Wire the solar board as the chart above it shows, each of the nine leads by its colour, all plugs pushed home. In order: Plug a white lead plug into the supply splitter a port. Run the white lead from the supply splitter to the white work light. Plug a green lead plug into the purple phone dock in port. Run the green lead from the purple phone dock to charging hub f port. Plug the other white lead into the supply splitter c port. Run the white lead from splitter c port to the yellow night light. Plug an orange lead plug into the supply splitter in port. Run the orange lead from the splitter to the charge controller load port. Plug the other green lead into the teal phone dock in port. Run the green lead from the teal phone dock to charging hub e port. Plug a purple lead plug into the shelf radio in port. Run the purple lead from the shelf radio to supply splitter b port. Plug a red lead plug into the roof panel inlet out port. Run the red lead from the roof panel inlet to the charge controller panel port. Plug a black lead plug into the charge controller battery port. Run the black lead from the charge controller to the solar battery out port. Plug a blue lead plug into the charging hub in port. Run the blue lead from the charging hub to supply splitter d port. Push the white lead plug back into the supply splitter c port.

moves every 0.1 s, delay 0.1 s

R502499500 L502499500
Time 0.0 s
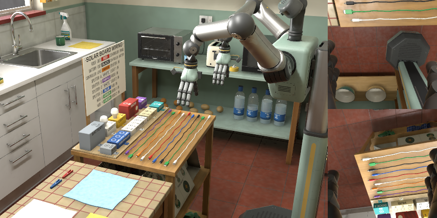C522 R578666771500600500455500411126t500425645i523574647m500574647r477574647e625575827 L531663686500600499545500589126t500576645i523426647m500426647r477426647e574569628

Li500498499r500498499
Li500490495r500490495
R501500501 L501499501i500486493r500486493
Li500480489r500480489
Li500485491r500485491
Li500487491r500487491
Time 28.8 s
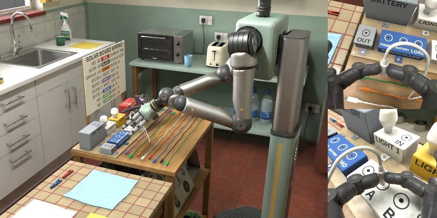C522 R454720749417538459455498589005t500487629i523578645m500510632r477578645e585666790 L461699691428568515520500598005t500514629i523423645m500491631r477421645e588683660

R499505500500500505500
R500504499
R500502499
R501503501
R502503501t500508496m500485491
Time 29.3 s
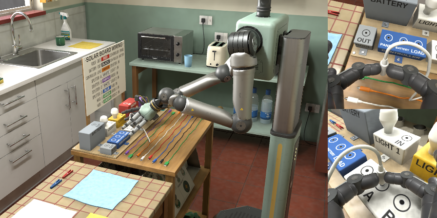C522 R453722748416534459455496589005t500487629i523578645m500510632r477578645e584665788 L461699691428568515520500598005t500514629i523423645m500491631r477421645e588683660

R502503501t500509495m500483489
Rt500511494m500481487
Rt500512492m500479485
Rt500514491m500477483
Rt500515490m500475481
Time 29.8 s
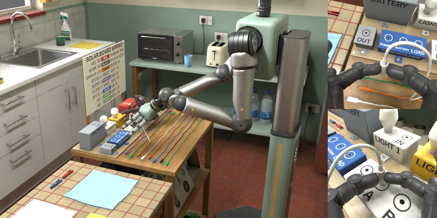C522 R453722748416534459455496589005t500486629i523578645m500509632r477578645e583665788 L461699691428568515520500598005t500514629i523423645m500491631r477421645e587683660

R502502502500501498500
R502502502500501496500
R503503502
R503505502
R503506502
R503507502
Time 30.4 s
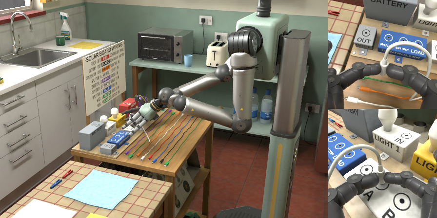C522 R453722748416536459455498589005t500486629i523578645m500509632r477578645e583665788 L461699691428568515520500598005t500514629i523423645m500491631r477421645e587683660

hold
hold
hold
R502504501
hold
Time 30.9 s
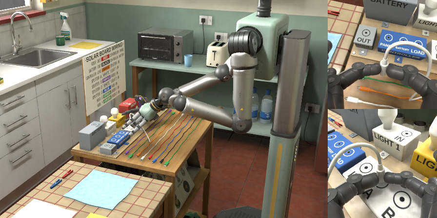C522 R454723748416536459455498589005t500486629i523578645m500509632r477578645e583664787 L461699691428568515520500598005t500514629i523423645m500491631r477421645e587683660

hold
hold
hold
hold
hold
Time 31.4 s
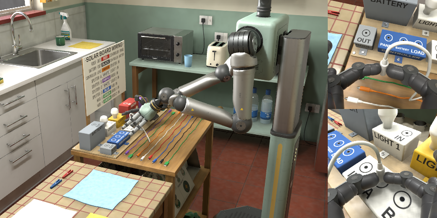C522 R453724748416537459455497589005t500486629i523578645m500509632r477578645e583664787 L461699691428568515520500598005t500514629i523423645m500491631r477421645e587683660

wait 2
R502501501t500514491m500478484
R501500501m500479485
Rt500510494i500506497m500485489r500504498
Rt500503497i500514492m500496495r500514493
Rt500498499i500523485m500505498r500516491
Rt500497500m500506499r500513492 Lm500509495
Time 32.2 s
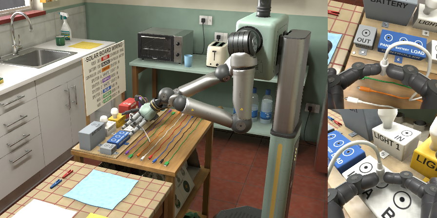C522 R453724748416537459455497589005t500486629i523583643m500509632r477582643e583664787 L461699691428568515520500598005t500514629i523423645m500491631r477421645e587683660

Rt500496500i500512491m500507500r500510493
Rt500498501i500505496m500504501r500509493
Rt500499500m500501500r500510492
R502497500
R501492500r500503497
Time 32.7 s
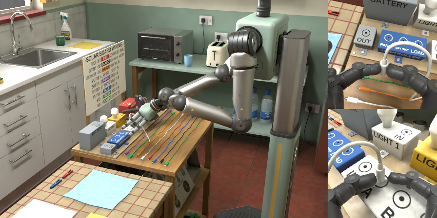C522 R453724749416537459455497589014t500483629i523603629m500516630r477600631e583664787 L461699691428568515520500598005t500514629i523423645m500491632r477421645e588683660

R500489500r500499500
R499490499r500499501
R498494498
R498497498
hold
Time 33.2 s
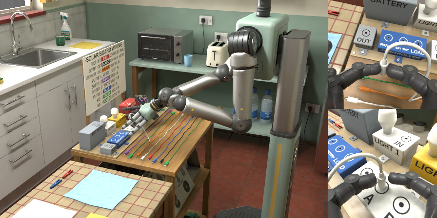C522 R453720748416537459455498590014t500483629i523603629m500515630r477603629e583664788 L461699691428568515520500598005t500514629i523423645m500491632r477421645e588683660

hold
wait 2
R500498500
R499498500t500502500m500499500
R499498500t500505500m500495500
hold
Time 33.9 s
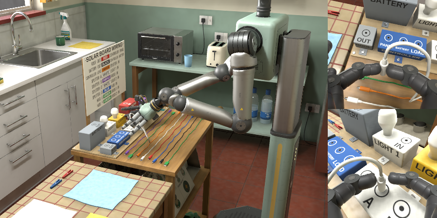C522 R451720748416537459455498589014t500483629i523603629m500515630r477603629e582664787 L461699691428568515520500598005t500514629i523423645m500491632r477421645e588683660

R501499501t500504500m500495500
Rt500499500m500499500
R501499501t500503498i500499501m500493497r500498502
Rt500507496i500495504m500488493r500495504
Rt500510494i500492506m500485490r500493506
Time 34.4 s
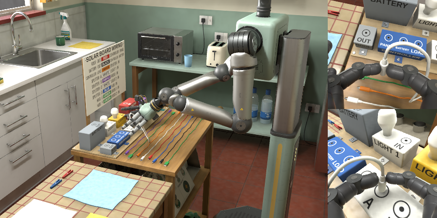C522 R451720748416537460456498590008t500486629i523602629m500512631r477603629e582664787 L461699691428568515520500598005t500514629i523423645m500491632r477421645e588683660

Rm500486491
R501501500i500494505r500494505
R501502500i500493504r500494505
R502504500i500493504r500494505
R503507500i500493504r500494505
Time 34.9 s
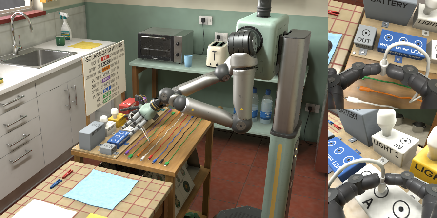C522 R451720748416537460456497590004t500488628i523594636m500509629r477598633e582664787 L461699691428568515520500598005t500514629i523423645m500491632r477421645e587683660

Ri500493504r500493505
hold
Rt500508496i500493504
Ri500494503
hold
